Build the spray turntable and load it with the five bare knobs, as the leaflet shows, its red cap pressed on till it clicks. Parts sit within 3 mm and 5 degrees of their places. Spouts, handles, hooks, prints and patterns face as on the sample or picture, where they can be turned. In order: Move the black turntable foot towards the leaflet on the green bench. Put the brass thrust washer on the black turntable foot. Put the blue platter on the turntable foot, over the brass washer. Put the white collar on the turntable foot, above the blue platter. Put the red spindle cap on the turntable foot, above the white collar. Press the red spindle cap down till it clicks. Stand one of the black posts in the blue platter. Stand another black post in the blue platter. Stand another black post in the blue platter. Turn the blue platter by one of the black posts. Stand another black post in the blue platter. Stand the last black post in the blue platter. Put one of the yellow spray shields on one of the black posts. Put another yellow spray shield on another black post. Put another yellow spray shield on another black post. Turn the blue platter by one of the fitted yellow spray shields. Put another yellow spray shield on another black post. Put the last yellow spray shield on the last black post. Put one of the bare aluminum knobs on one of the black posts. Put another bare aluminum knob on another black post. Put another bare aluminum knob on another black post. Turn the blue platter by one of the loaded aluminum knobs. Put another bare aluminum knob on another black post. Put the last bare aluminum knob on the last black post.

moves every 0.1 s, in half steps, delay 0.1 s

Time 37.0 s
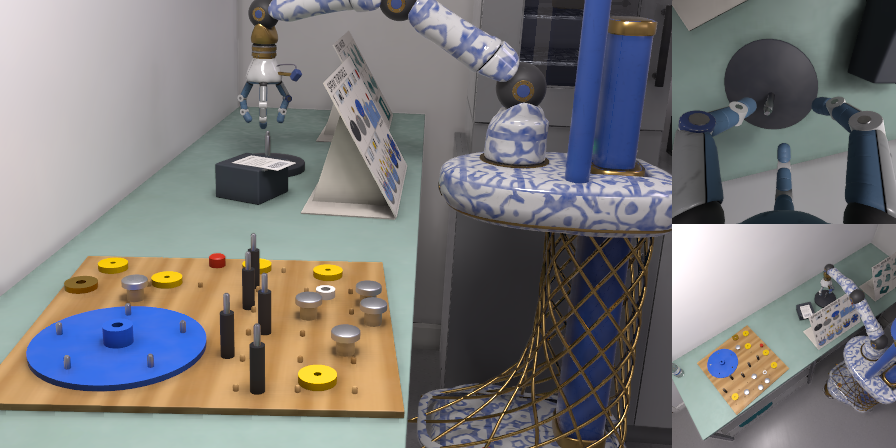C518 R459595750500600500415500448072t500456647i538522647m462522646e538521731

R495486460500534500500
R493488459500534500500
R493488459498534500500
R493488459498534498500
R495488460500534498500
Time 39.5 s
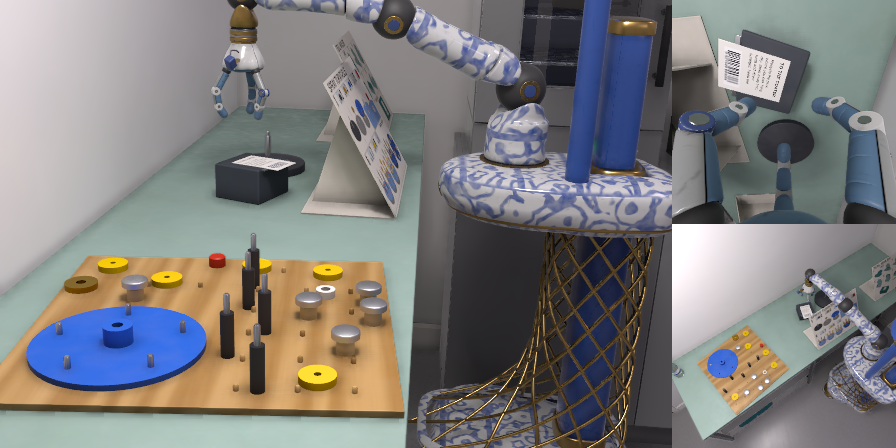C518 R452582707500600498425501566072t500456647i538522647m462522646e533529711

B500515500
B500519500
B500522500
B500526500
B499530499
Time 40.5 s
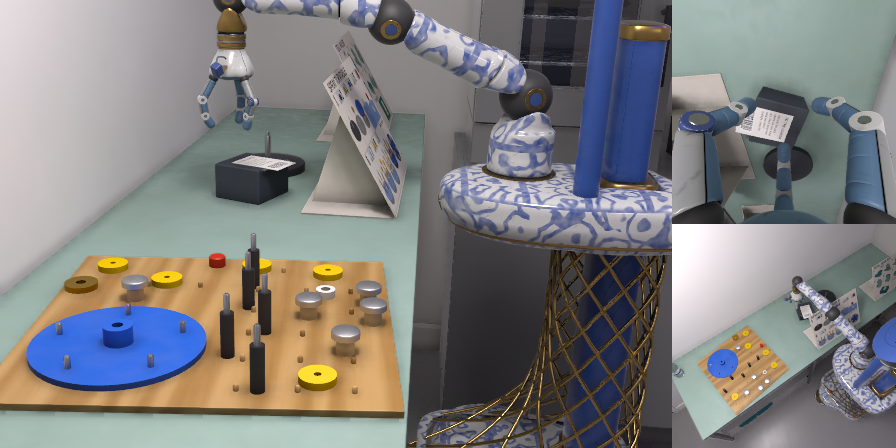C518 R449582677500600498425501566072t500456647i538522647m462522646e530529683

B499547499
B500549500
B500551500
B499552499
B499553499
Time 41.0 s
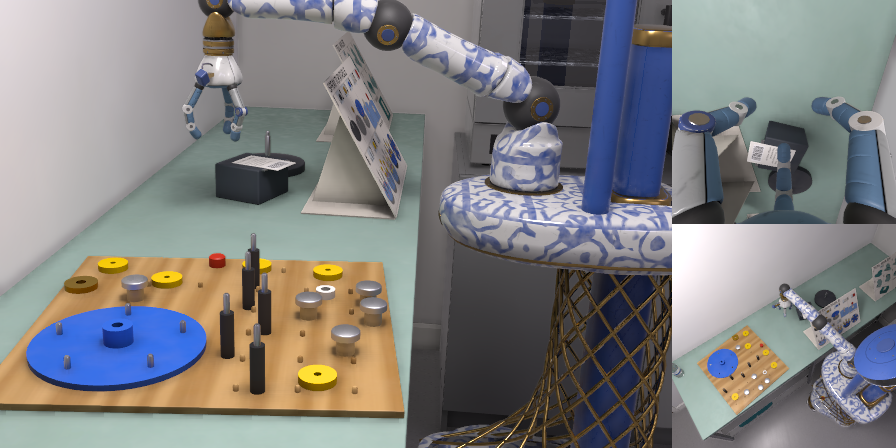C518 R446582650500600498425501566072t500456647i538522647m462522646e527529657

B500554500
B500555500
B499555499
B499554499
B500554500
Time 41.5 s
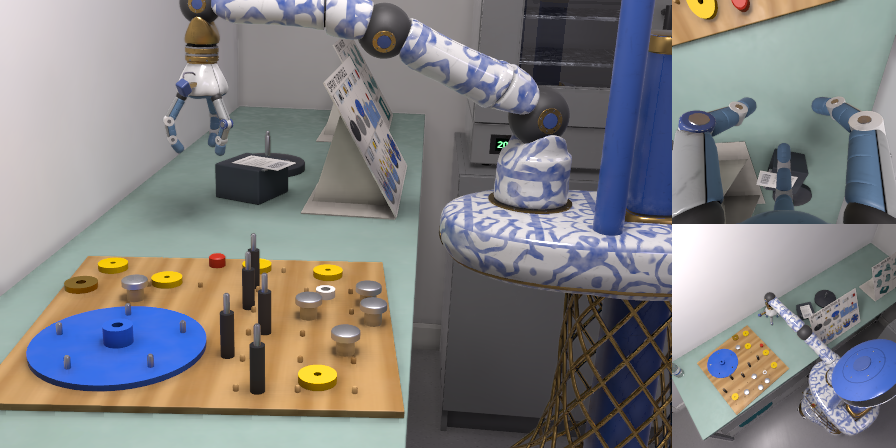C518 R443582621500600498425501566072t500456647i538522647m462522646e524529627

B500553500
B499551499
B499550499
B500548500
B500546500
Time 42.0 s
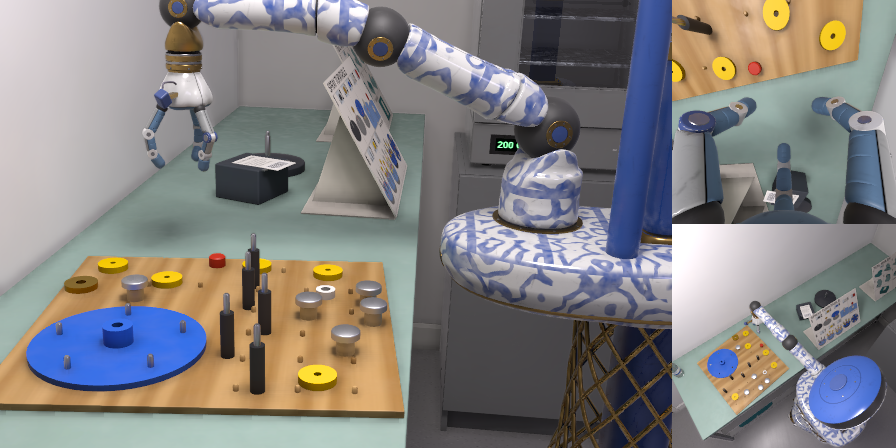C518 R439582590500600498425501566072t500456647i538522647m462522646e520529593

B500544500
B499541499
B499538499
B500535500
B500531500
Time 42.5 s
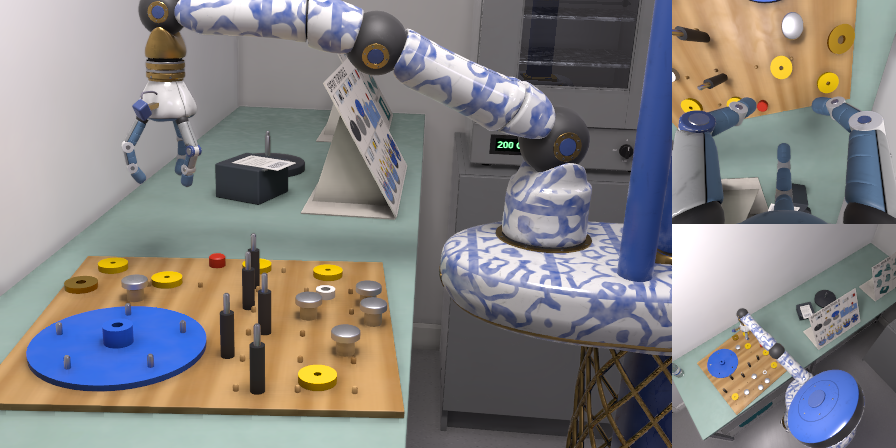C518 R437582570500600498425501567072t500456647i538522647m462522646e518529575

B500528500
B500524500
B500520500
B500516500
B500512500
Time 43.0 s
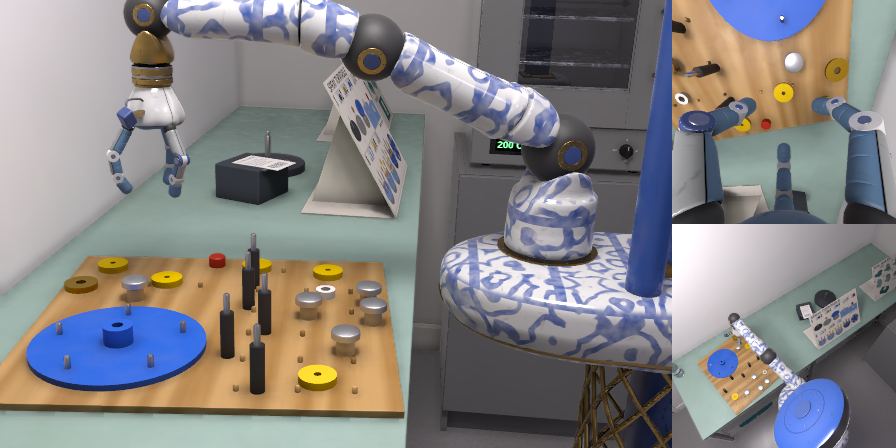C518 R435582556500600498425501567072t500456647i538522647m462522646e516529561

B500508500
B500504500
hold
hold
R490508500
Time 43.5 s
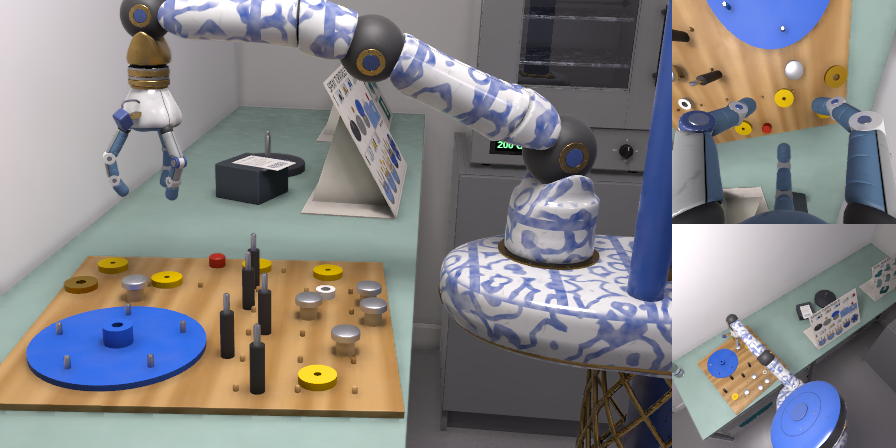C518 R435582554500600498425501567072t500456647i538522647m462522646e516529557

R475516501500500502500
R461528502498502510500
R451538502496504518500
R443542500495506525500
R434546500493508531500
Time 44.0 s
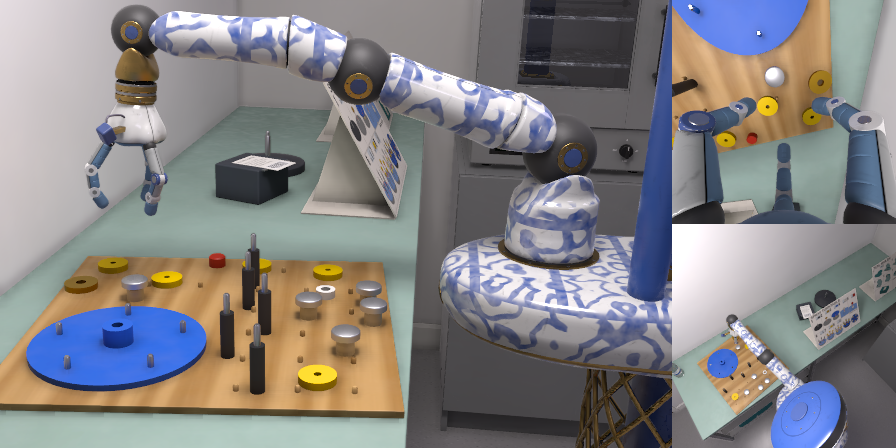C518 R423591553488599496427494569072t500456647i538522647m462522646e511538559

R432548502492510535500
R434548502492510535500
R434552500493508533500
R441554500494506529500
R461552502496504518500
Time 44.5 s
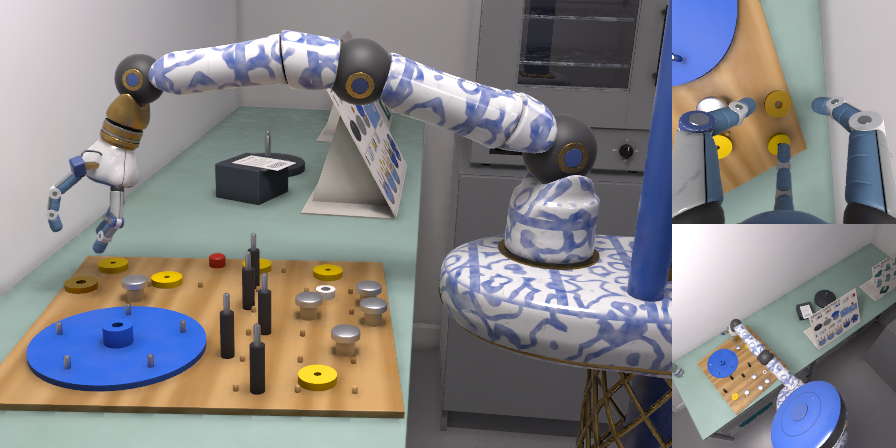C518 R405605553460591491437480575072t500456647i538522647m462522646e511539558

R481546502
R494528499
R498510500500500502500
hold
hold
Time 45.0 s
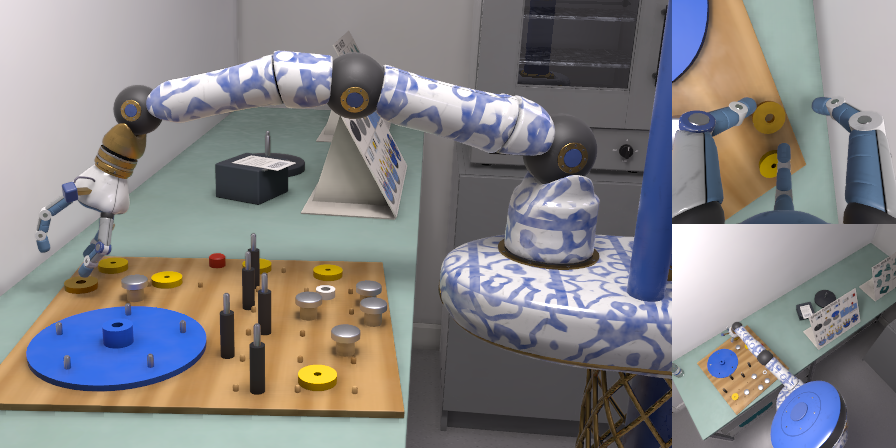C518 R403611553457590491438478575072t500456647i538522647m462522646e510543558

hold
R492512500500514500500
R481526502500526500500
R484536501500520500500
R494538501500510502500
R500530500
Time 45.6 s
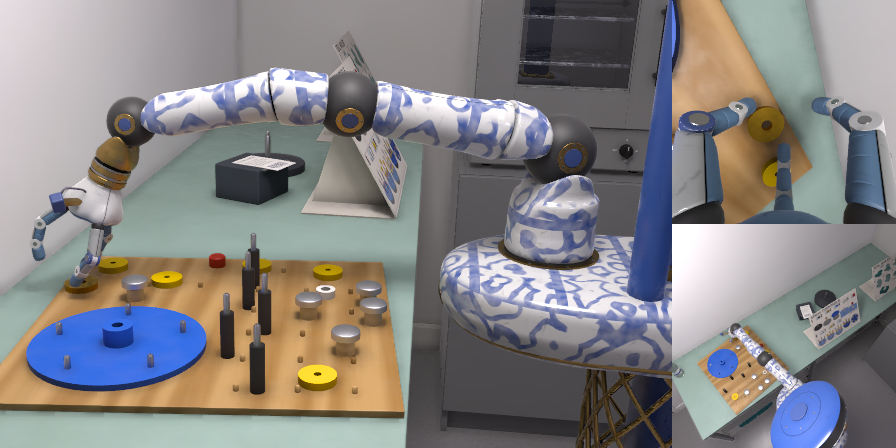C518 R400616554457590496448479583072t500456647i538522647m462522646e508551558

R500522500
R500516500
R500516502
Rm499498501
Rt500498501
Rm499497502
Rt500497501m498497502
Rm498496502
hold
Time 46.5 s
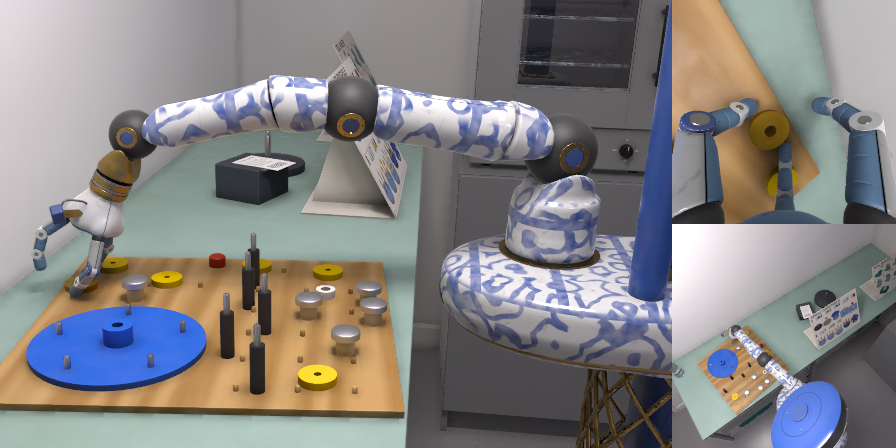C518 R400620554456590497450478584071t500457646i538522647m463523647e508551557

Rt500502501i497498500m501496501
R498510500t500508500i492496500m506494500
R498504500t500512500i489494500m510492500
Rt500513500i489494500m510492500
R498500502t500500499i498499499m501498499
Rt500504499i495497498m506495498
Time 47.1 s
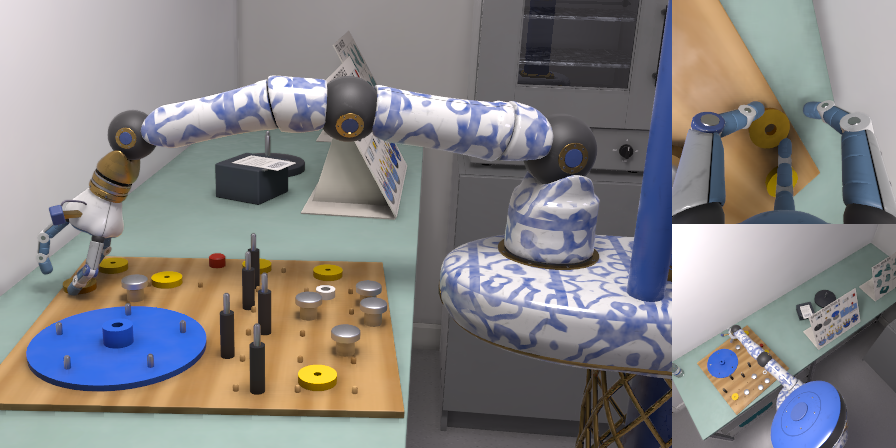C518 R400620554456590497449478583051t500466647i528516647m470519647e508551557

Rt500506497i494496497m509493496
Rm508494497
Rt500509498i494496498m509493497
hold
Rm507491498
